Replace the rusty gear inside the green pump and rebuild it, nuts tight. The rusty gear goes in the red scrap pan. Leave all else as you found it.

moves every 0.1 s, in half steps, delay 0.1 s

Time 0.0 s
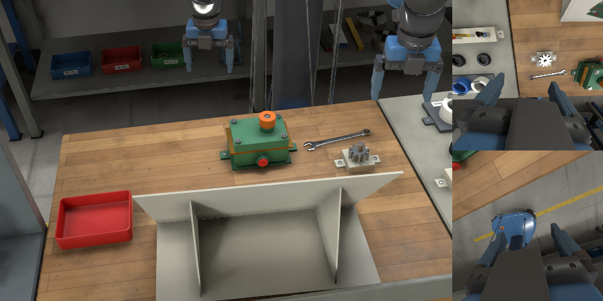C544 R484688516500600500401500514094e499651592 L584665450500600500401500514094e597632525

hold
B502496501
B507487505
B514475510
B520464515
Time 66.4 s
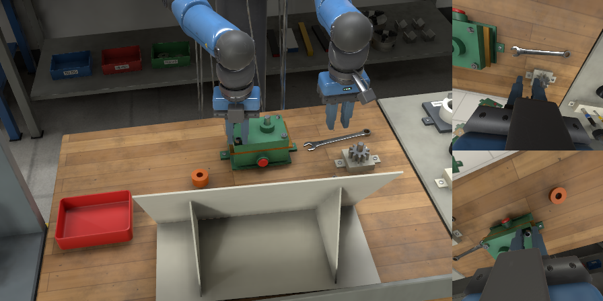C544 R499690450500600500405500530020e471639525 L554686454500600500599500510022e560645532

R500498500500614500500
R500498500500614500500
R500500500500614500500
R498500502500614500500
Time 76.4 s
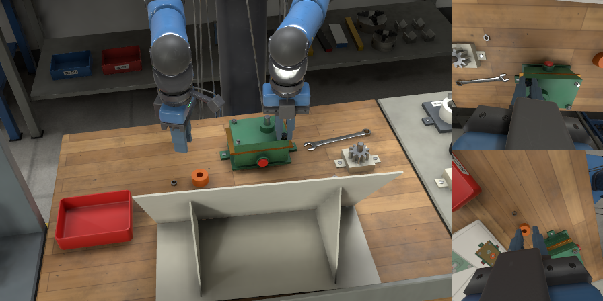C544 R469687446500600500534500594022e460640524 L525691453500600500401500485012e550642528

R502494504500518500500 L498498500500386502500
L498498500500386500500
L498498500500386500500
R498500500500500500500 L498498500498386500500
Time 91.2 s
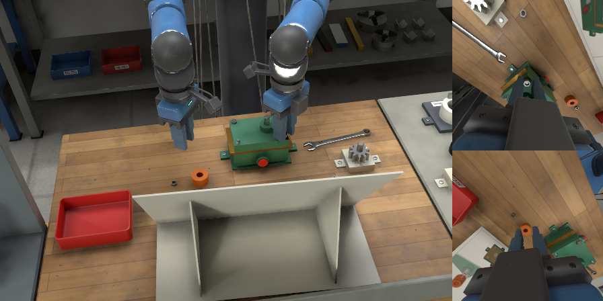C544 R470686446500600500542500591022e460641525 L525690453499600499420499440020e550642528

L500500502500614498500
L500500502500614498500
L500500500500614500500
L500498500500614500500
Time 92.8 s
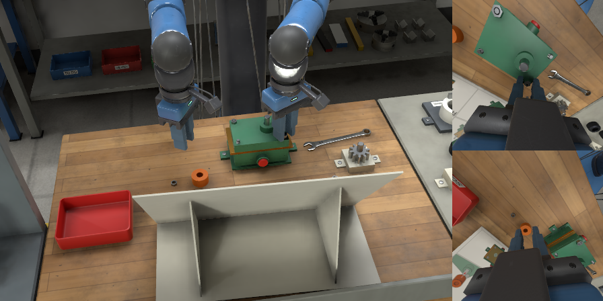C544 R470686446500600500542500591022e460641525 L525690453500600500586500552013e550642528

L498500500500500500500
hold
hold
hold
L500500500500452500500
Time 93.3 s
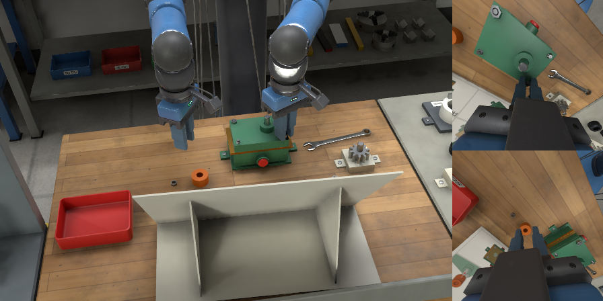C544 R470686446500600500542500591022e460641525 L525690453500600500586500552012e550642528

L500500500500402500500
L500500500500386500500
L498500500500388500500
L498500500500386500500
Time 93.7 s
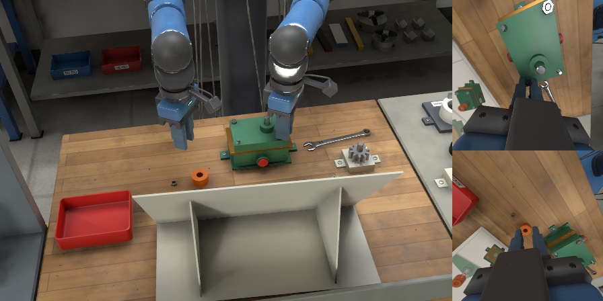C544 R470686446500600500542500591022e460641525 L525690453500600500533500594012e550642528

L498500500500386500500
L498500500500386500500
L498500500500386500500
L498500500500386502500
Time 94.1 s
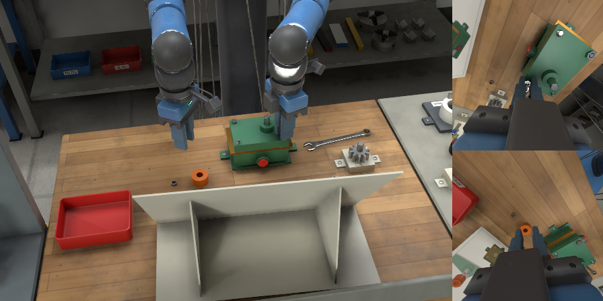C544 R470686446500600500542500591022e460641525 L525690453500600500449500586012e550642528

L498500500500386502500
L498500500500386500500
L498500500500386500500
L498500500500386502500
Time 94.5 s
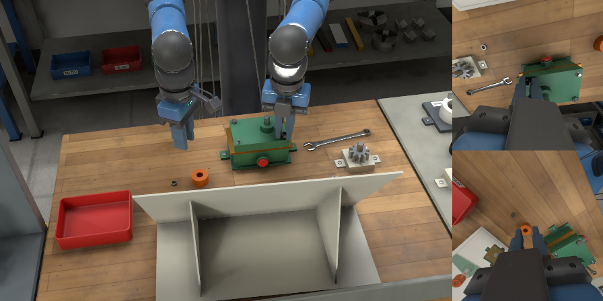C544 R470686446500600500542500591022e460641525 L525690453500600500400500505012e550642528

L498500500500386502500
L498500500500386500500
L498500500500386500500
L498500500500386500500
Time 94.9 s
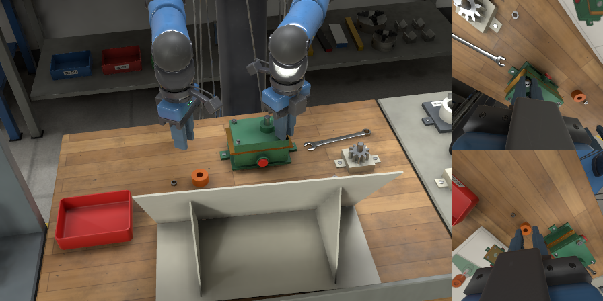C544 R470686446500600500542500591022e460641525 L525690453500600500432500427012e550642528

L498500500500386500500
L498500500498386500500
L498500500498386500500
L498498500500386500500
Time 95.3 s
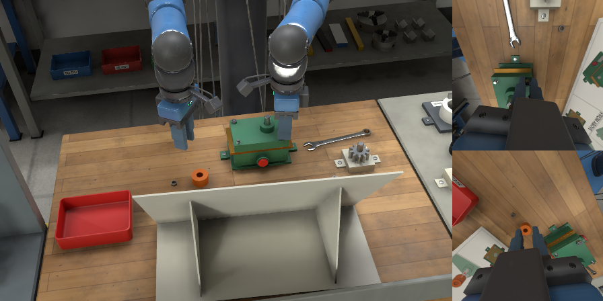C544 R470686446500600500542500591022e460641525 L525690453501600500512500401012e550642528

L498498500500386500500
L498498500500386500500
L498498500498394500510
L498500500498434500508
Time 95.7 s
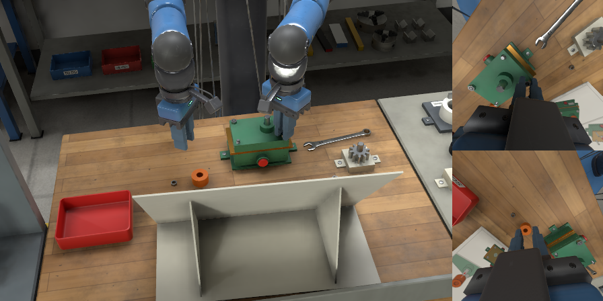C544 R470686446500600500542500591022e460641525 L525690453501600500577500436012e550642528

hold
hold
hold
hold
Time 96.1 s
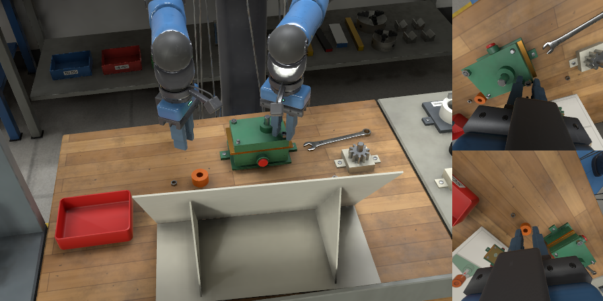C544 R470686446500600500542500591022e460641525 L524690453501600500588499452020e550642528

L502498500500508500500
L502498500500546500500
L500498500500588500500
L500500500500606500500
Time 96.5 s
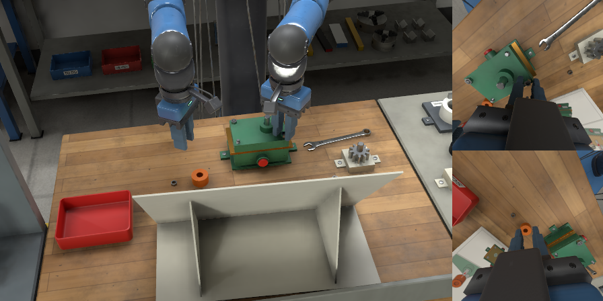C544 R470686446500600500542500591022e460641525 L525690453500600500566499425020e550642528

L500500500500608500500
L500500500500608500500
L500500500500610500500
L500500502500610500500
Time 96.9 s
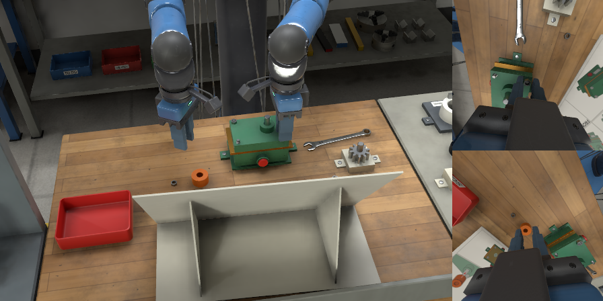C544 R470686446500600500542500591022e460641525 L525690453500600499499499400020e550642528

L500498502500610500500
L500498500500610500500
L500500500500608500500
L500500500500608500500
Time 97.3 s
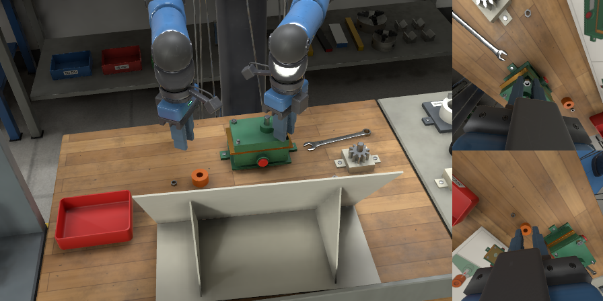C544 R470686446500600500542500591022e460641525 L525690453500600499419499442020e550642528

L500500500500610500500
L500498500500610500500
L500498500500610498500
L500500502500610498500
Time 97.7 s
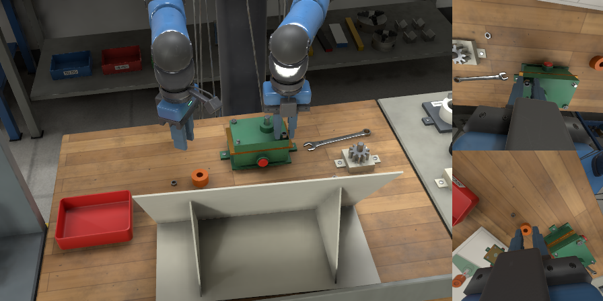C544 R470686446500600500542500591022e460641525 L525690453499600500401499512020e550642528

L498500502500610500500
L500500500500608500500
L500498500500608500500
L500500500500610500500
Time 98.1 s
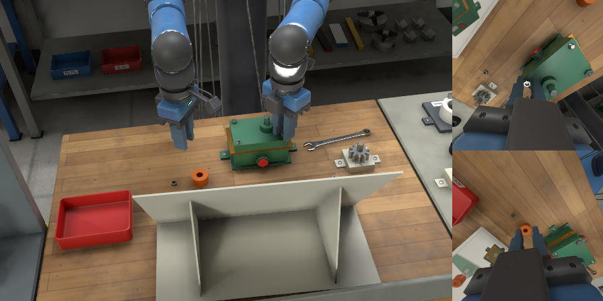C544 R470686446500600500542500591022e460641525 L525690453500600500451500587020e550642528

L500500500500602500480
L500500500500564500500
hold
hold
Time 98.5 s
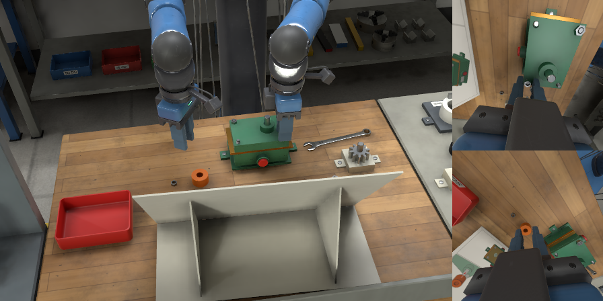C544 R470686446500600500542500591022e460641525 L525690453500600500498500600020e550642528

L500498502500500500500
hold
hold
hold
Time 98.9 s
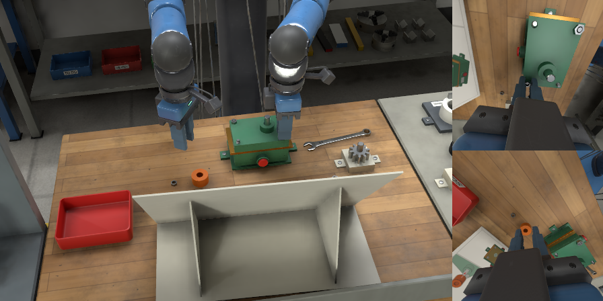C544 R470686446500600500542500591022e460641525 L525690453500600500498500600012e550642528

L500498500500454500500
L500498500500408500500
L500498500500392500500
L500498500500390500500
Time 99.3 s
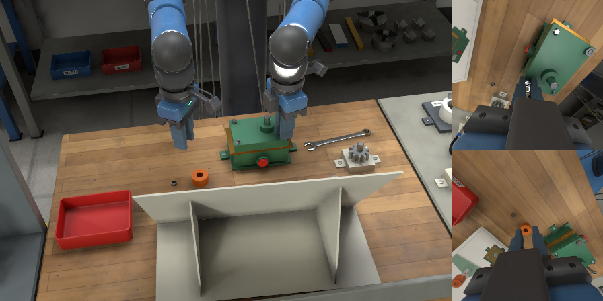C544 R470686446500600500542500591022e460641525 L525690453500600500446500584012e550642528

L500498500500390500500
L500498502500392500500
L500498502500392500500
L500498502500390500500
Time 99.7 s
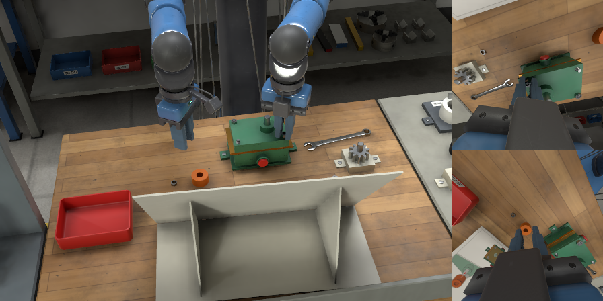C544 R470686446500600500542500591022e460641525 L525690453500600500401500516012e550642528

L498498502500390500500
L498498502500392502500
L498498502500392502500
L498498502500390500500
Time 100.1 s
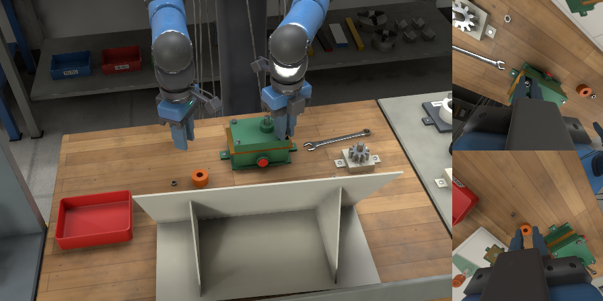C544 R470686446500600500542500591022e460641525 L525690453500600500416500446012e550642528

L498498500500390500500
L498498500500392502500
L498498500500392502500
L498498500500390500500
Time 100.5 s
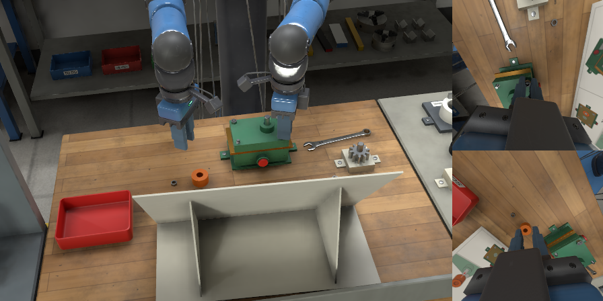C544 R470686446500600500542500591022e460641525 L525690453500600500494500400012e550642528

L498498500500390500500
L498496500498392500500
L498494498498392500500
L498494498500398500500
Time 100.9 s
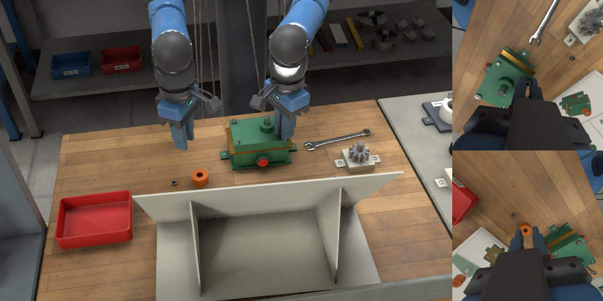C544 R470686446500600500542500591022e460641525 L525690453500600500570500428012e550642528

L498496498500436500500
hold
hold
L500500502500500500500
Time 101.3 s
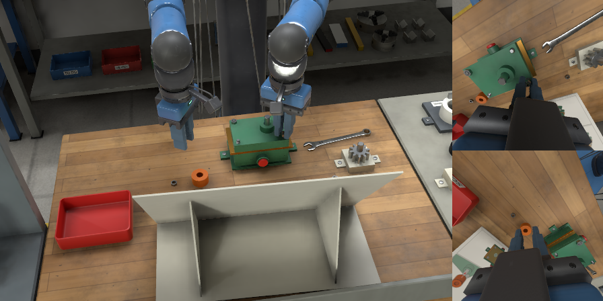C544 R469686446500600500542500591022e460641525 L525689453500600500587500450012e550642528

hold
L500496502
L500486500
L502478500500502500500
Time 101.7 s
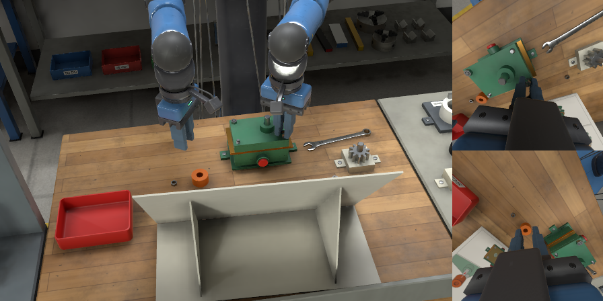C544 R470686446500600500542500591022e460641525 L525689453500600500587500450012e550642528

L508478497500512500500
R502500502 L515484492500526500500
R509500507 L526498485500550500500
R520498516 L538512477500572500500
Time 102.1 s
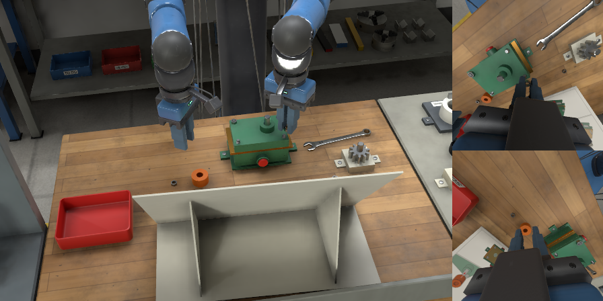C544 R470686447500600500542500591022e461641525 L528685451500600500574500433012e551641526

R538498532 L545520472500586500500
R556500544 L549522472498592500500
R571500556 L551524472498594500500
R578500563 L551524472500596500500
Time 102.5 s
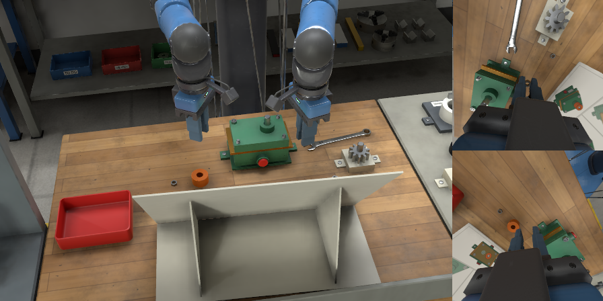C544 R480686454500600500542500591022e463643530 L537690445500600500524500403012e553640524

R571500558 L551522472500598500500
R562500549 L551524472500598500500
R544500535 L551524470498596500500
R525500521 L549522470498596500500
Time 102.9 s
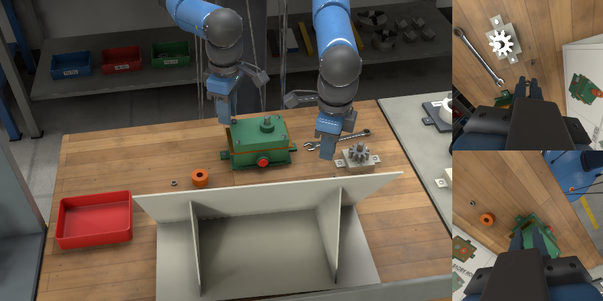C544 R495686466499600500542500591022e466646538 L548695439500600500452500412012e557638519

R511500509 L549522470500596498500
L549524470500594498500
L543522475498582500500
L534522482498566500500
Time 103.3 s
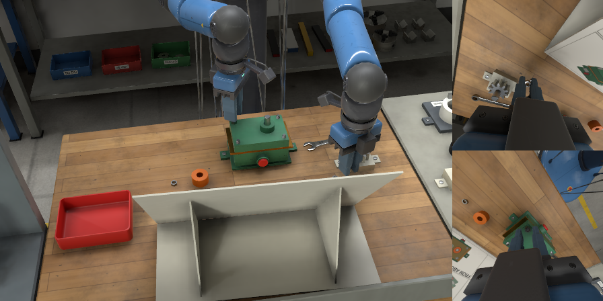C544 R497687468500600500542500591022e467646539 L560701431500600500404500472012e562633511

L521530489500540500500
L507536495500518500500
L500532500
L500520500
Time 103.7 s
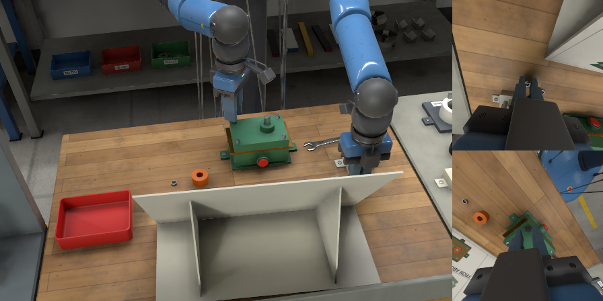C544 R497686467500600500542500591022e467646539 L563708430499600500400499491012e563630507

L500508500
hold
hold
hold
hold
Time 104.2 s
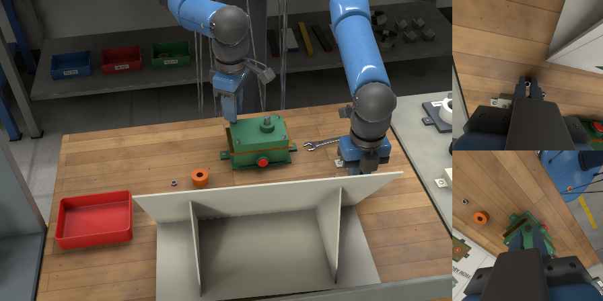C544 R497686467500600500542500591022e467646539 L563709430499600500400499491012e563630507

R502506500
R502514502
R500518502
R500518500
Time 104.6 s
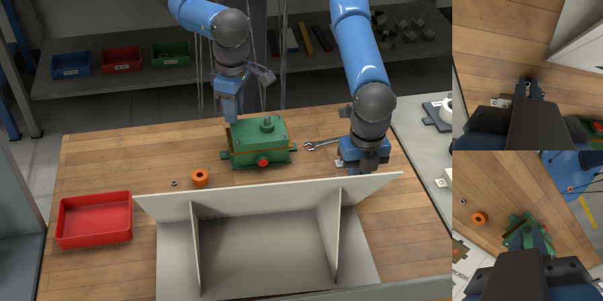C544 R498689468500600500542500591022e467646539 L563710430499600500400499491012e563630507

R500514500
R500508502
R500504500
hold
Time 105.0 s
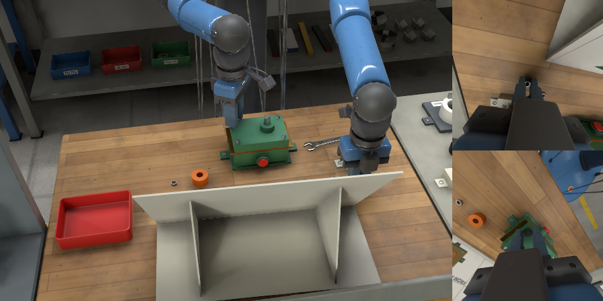C544 R498691468500600500542500591022e467646540 L563709430499600500400499491012e563630507

hold
R500498502500500500478 L500500500500500500510
hold
R500500500
hold
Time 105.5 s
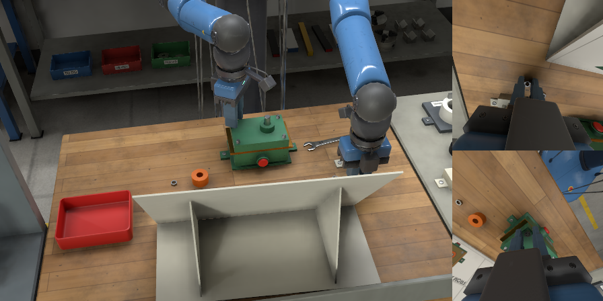C544 R498691467500600500542500591013e467646540 L563710430499600500400499491022e563630507

hold
hold
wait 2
R500500500500454500500 L500488500
R500500500500408500500 L498474502500502500540
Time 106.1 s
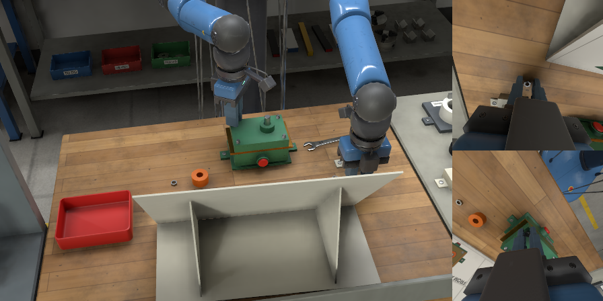C544 R498691467500600500528500596012e467646540 L563709430499600500400499491022e563630507

R500500500500394498500 L497464508500514500540
R500500500500392500500 L494460517500530500540
R500500500500392500500 L489464529500554500540
R500500500500392500500 L485468540500578500540
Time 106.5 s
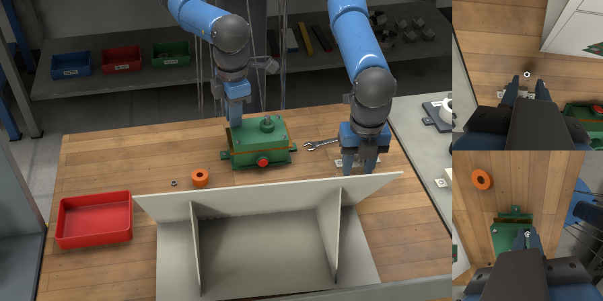C544 R498691468500600500458500591012e467646540 L562701432499600500400499507043e563633511

R500500500500392500500 L482470549500590500540
R500500500500392500500 L480470551500594500529
R500500500500394500500 L482470551502596498500
R500500500500394500500 L482472551502594498500
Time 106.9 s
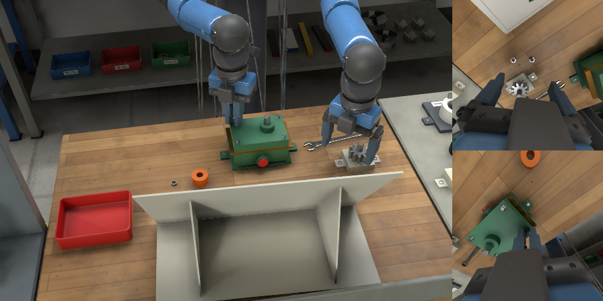C544 R497691468500600500402500521012e467646540 L558693444500600500434500575094e561641524

R500500500500392500500 L481474547502586500500
R500500500500392500500 L485476540502576500500
R500500500500392500500 L489482529500554500500
R500500500500392500500 L494490517500532500500
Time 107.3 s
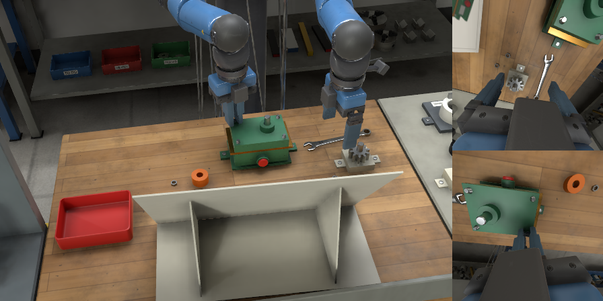C544 R497691468500600500418500443012e467646540 L555688453500600499484501599094e560645532

R500500500500392500500 L497496508502516500500
R500500500500392502500
R500500500500392502500
R500500500500392500500
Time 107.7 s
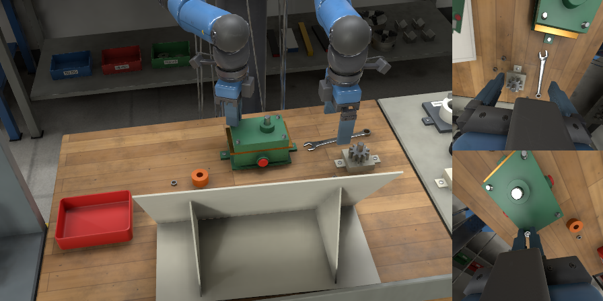C544 R497691467500600500476500403012e467646540 L554688454500600500491500600094e560645532

R500500500500392500500
R500498500500392500500
R500498500500392500500
R500498502500392500500
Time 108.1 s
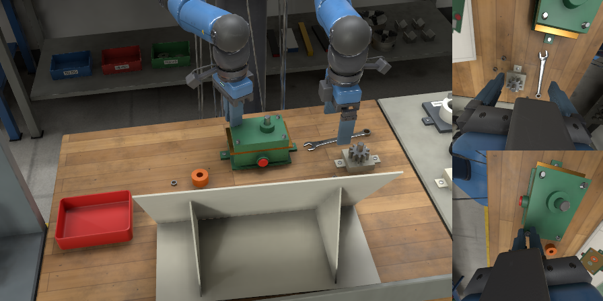C544 R497691467500600500564500423012e467646540 L554688454500600500491500600094e560645532

R500498502500392500500
R500498502500392500500
R500498502500392500500
R500498502500400500510
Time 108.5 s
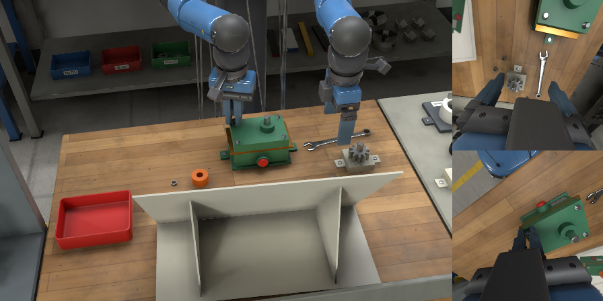C544 R497691467500600500600500495012e467646540 L554688454500600500491500600094e560645532

R500498502500438500508
R500500502500478500500
hold
R500500500500508500500
